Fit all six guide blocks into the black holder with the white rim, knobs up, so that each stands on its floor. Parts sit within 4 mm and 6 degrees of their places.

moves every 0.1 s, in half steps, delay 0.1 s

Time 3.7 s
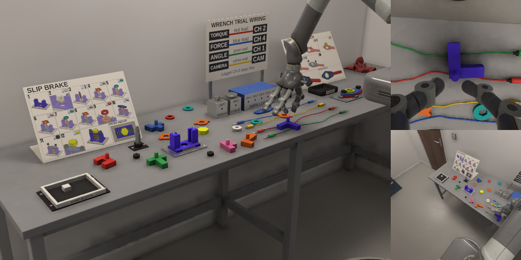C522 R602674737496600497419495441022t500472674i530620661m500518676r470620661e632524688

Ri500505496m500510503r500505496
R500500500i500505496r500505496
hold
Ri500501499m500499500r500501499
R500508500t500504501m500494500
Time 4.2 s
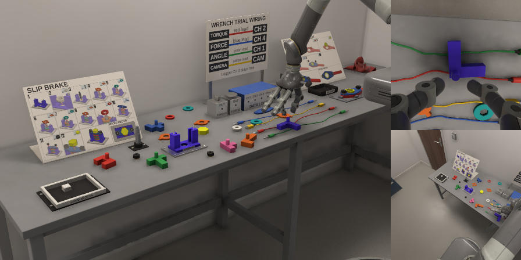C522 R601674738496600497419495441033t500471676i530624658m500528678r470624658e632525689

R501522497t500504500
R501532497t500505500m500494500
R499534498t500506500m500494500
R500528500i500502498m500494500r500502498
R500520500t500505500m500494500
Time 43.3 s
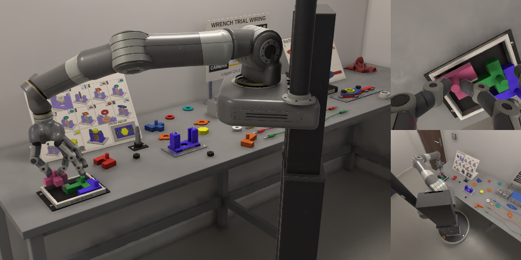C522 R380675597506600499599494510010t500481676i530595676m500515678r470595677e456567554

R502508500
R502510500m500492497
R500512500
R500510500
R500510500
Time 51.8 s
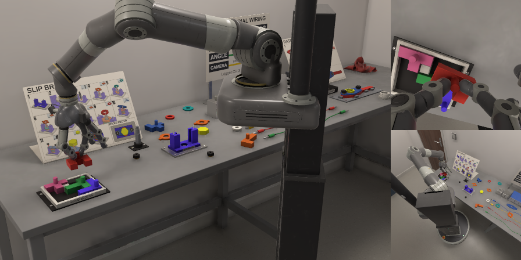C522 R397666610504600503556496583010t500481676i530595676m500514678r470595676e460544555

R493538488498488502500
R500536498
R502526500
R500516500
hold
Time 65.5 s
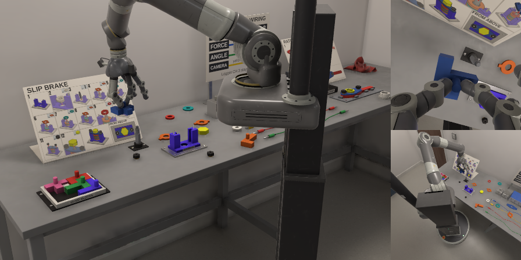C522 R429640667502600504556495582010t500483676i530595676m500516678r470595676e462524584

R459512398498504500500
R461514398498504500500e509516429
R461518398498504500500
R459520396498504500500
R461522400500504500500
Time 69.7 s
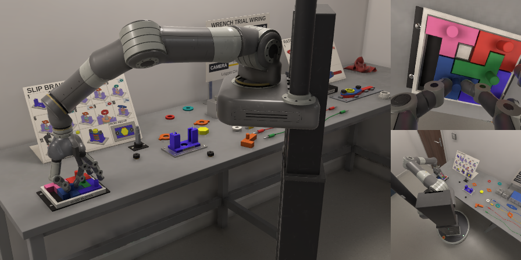C522 R397682585502600503567497574012t500483676i530595676m500518678r470595676e466559538

Rt500498500i500501500m500502500
Rt500496500m500503500
R500496500t500495500m500504500
R500480500t500488500i500514492m500509500r500515492
R502458504t500490500i500521487r500520489
R513440515t500493500i500520487r500520488
R526432533500498498500i500516489m500502500r500515489
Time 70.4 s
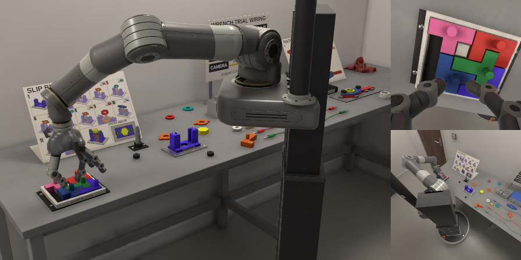C522 R397677585501600503567497574029t500473676i530606671m500525678r470606671e467556538

R543436554500496498500i500510492r500511491
R557448569500494498500i500507494r500508493
R566460579500492498500e507448522
R570468581500492498500
R572476579500492498500i500501499r500501499
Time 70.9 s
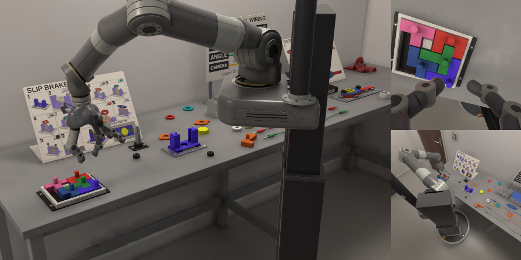C522 R409662600501600503563497577034t500470676i530623658m500527678r470623658e470539542

R574478578500494498500i500501499
R576482578502494498500
R578484574502492500500
R580486572500492500500e498466542
R582488574500494498500e496470544
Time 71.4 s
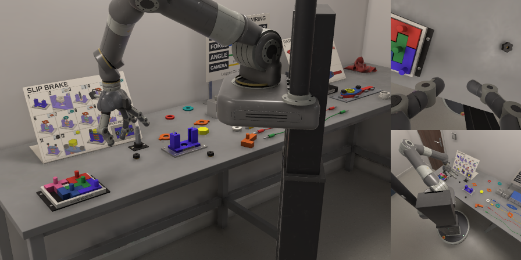C522 R432655623501600503557497582034t500470676i530624657m500527678r470624657e470526553

R582492572502494498500
R584494570502492498500
R587494568500492498500
R587494566500492498500
R587496564502492498500
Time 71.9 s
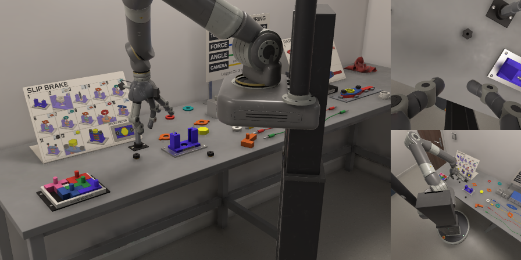C522 R456653642501600503551497586034t500470676i530625657m500527678r470624657e470517568

R589498562502494500500
R591500562500494500500e500482574
R593500561500492498500
R593502557502492498500
R595504553502494500500
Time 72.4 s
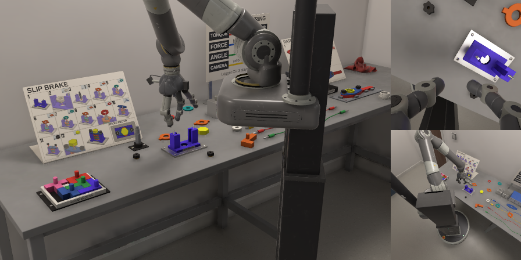C522 R478653658501600503544496590034t500470676i530625657m500527678r470624657e470511589

R597506553502492498500
R597508551500492498500
R597510549500494500500
R598512547502494500500e523506593
R600512543502492498500
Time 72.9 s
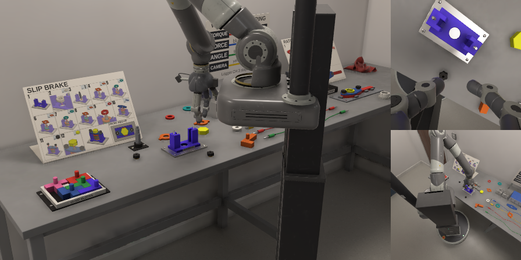C522 R507656674501600504537496593034t500470676i530625657m500527678r470624657e476508615

R600516541500492498500
R600520541500494500500
R600524539502494500500
R598530535502492498500
R594536531502494498500
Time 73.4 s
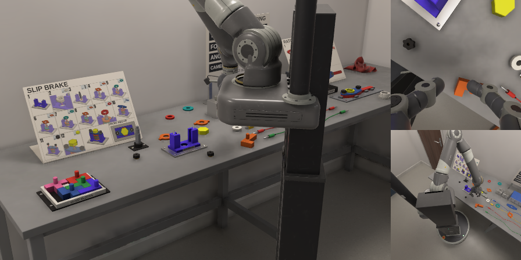C522 R535661685501600504530495595034t500470676i530625657m500527678r470624657e486512642

R579542526500496500500
R561544519500496500500
R535540510
R516530505
R506516502
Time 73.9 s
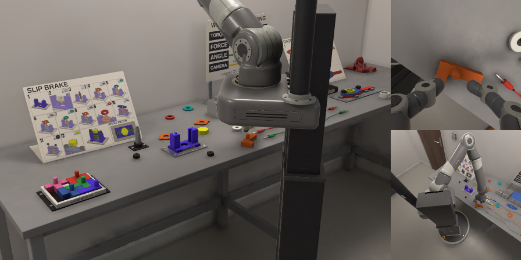C522 R551673690501600504527496596034t500470676i530625657m500527678r470624657e497523662

hold
hold
hold
hold
R498514500t500504500m500496500
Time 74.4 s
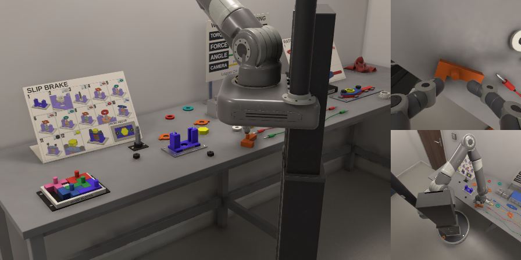C522 R552674690501600505527495596034t500470676i530625657m500527678r470624657e497525663

R498530500t500505500m500495500e491530512
R498536502
R498532502t500505500m500495500
R500524500t500505500m500495500
R500516498t500505500m500495500
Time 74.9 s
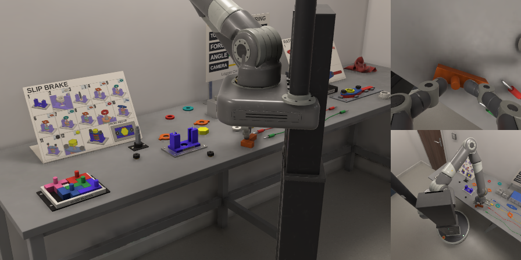C522 R551681691501600504527495596024t500475676i530625657m500522678r470624657e496532667

Rt500505500m500495500
Rt500505500m500495500
R500502502t500504500m500495500
Rt500504500m500500499
Rt500502499i500499501m500496498r500500501
R500500500t500504498i500496504m500491496r500495504
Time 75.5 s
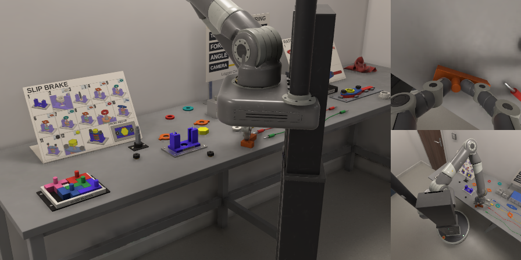C522 R551683690501600504527495596012t500482676i530625657m500517678r470624657e496534668

R500492500t500504498i500493506m500489496r500493506
R500480500i500493506m500490497r500493506
R500462500i500492506r500492506
R500452500i500492506m500492497r500492506
R500466500i500492506r500492506
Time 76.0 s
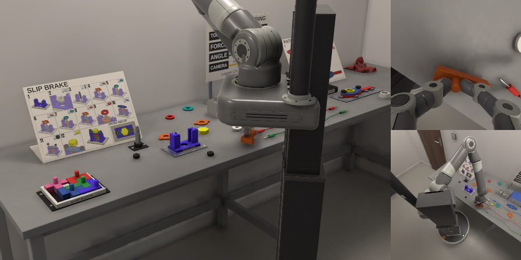C522 R551677691501600505527495596010t500482675i530616664m500515678r470615664e496530665

Ri500492505r500492505
Ri500492505r500492505
Rt500505498i500492505r500492505
R498496498500498500500i500492505r500492505
R486486495500496500500i500492504r500493504
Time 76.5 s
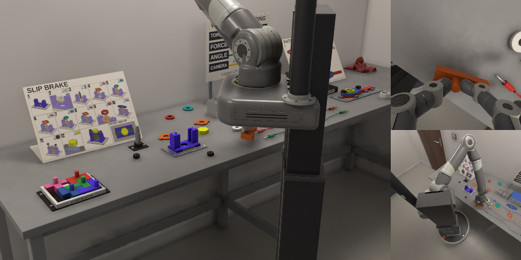C522 R551674690501600505527495596010t500482675i530604672m500515678r470604672e496526663

R469472490500494500500
R451458482500492500500
R435448477500490500500i500497501
R423444472500486500500
R416446468500484498500
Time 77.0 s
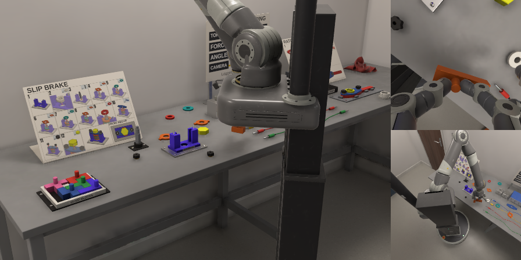C522 R539664686501600505519495598010t500482675i530596676m500515678r470598675e492516652

R410452464498484498500
R408456463498484500500
R408460462498484500500
R408466459498482500500
R406472457498482500500e481482407
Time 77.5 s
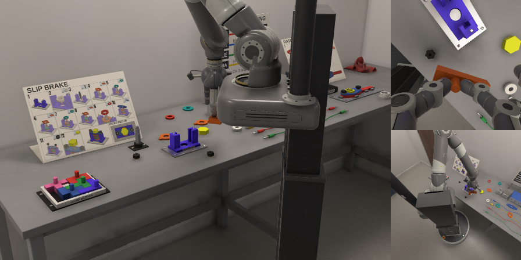C522 R514651676501600505504495600010t500482675i530595676m500515678r470598675e485503624

R406474455498482500500e481488409
R406478453498482500500
R405482451500482500500
R405486451500482500500
R405490447498482500500
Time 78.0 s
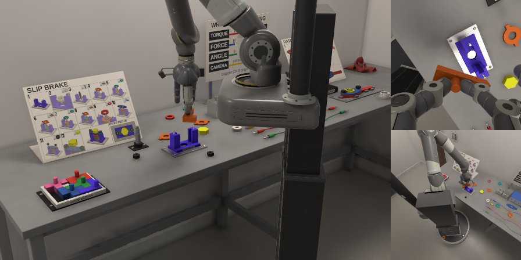C522 R490645665501600505488495599010t500482675i530595676m500515678r470598675e482500599

R407494445498482500500
R409496442500480500500
R409498440500480500500e493514440
R409500440498482500500e491518444
R411504440498482500500e492520450
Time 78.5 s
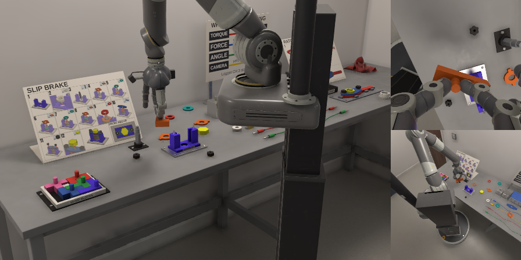C522 R462643647501600505469496595010t500482675i530595676m500515678r470598675e480502581

R413506438498482500500
R415508434500482500500
R415510432500480502500
R417512434500480502500
R419514434498482500500
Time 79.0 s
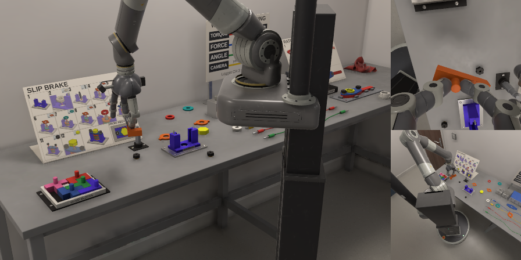C522 R438646629500600504452496588010t500482675i530595676m500515678r470598675e478508568

R420518430498482500500
R420520428500482500500e484538463
R422520428500482500500e484540463
R424522428500482502500e484540469
R426526428498482502500e485540473
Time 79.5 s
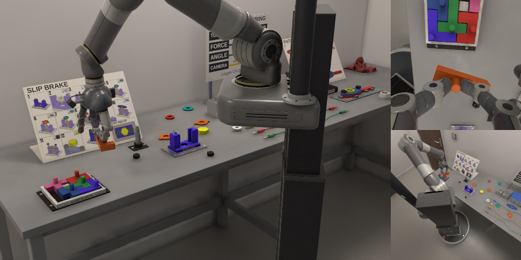C522 R416651610501600504438497578010t500482675i530595676m500515678r470598675e474518558

R428528425498482502500
R428530425500482502500
R430532423500484500500
R434536423500484500500
R438540427498484502500
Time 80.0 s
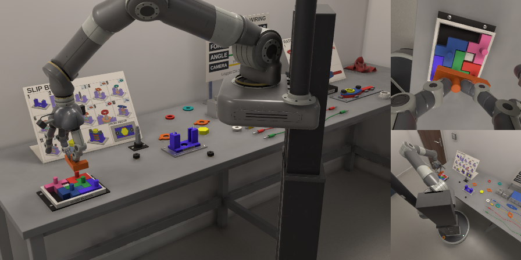C522 R397659589501600504426498567010t500482675i530595676m500515678r470598675e468531551

R449544440498486502500
R464546456500490502500
R479544479
R494538494e492528496
R500526502498500502500e496516498
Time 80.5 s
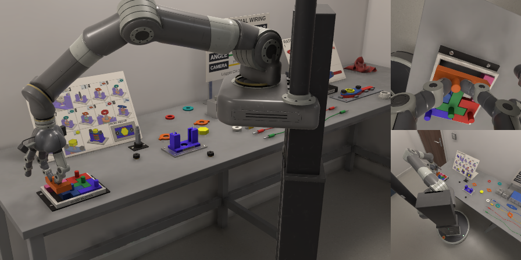C522 R387671577501600505420498560010t500482675i530595676m500515678r470598675e463545548

R502516502
R500508502
hold
hold
hold
R500500500
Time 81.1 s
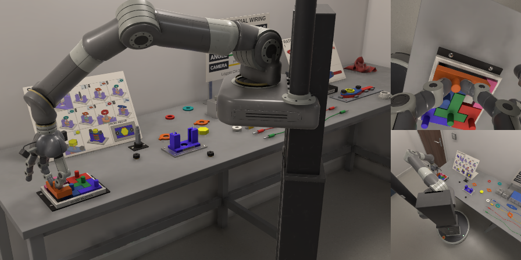C522 R386675577500600504420498560010t500482675i530595676m500515678r470598675e462548548

R498504502
R498508502
R500510502
R502510500
R500510500
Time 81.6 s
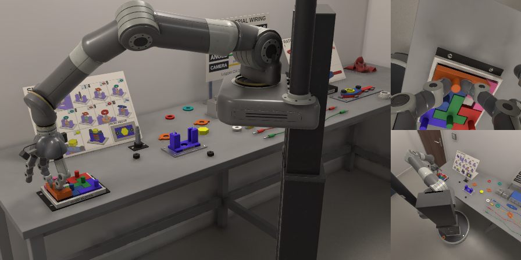C522 R386677577500600504420498560010t500482675i530595676m500515678r470598675e462549548

R500510500
R500510500
R500510500
R500510500
R500510500
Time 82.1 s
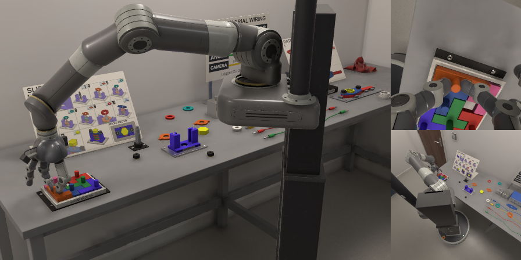C522 R386680577500600504420497560010t500482675i530595676m500515678r470598675e461551549

R500510500
R500508500
hold
hold
Rt500504498m500495498r500499500
R500500500t500501500m500498500
